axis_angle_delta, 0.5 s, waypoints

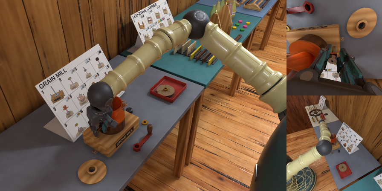R 803 -8 144, 25 -19 -95, 61 79 0, 26. Base. Camera 398 615 903, 25 -73 -63, -95 -33 0

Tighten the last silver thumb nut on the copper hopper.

position: 0.5 0.4 0.0; rotation: 0.00 0.00 -1.00 18.4; gripper: 0.0
base: 0.0 0.0 0.0
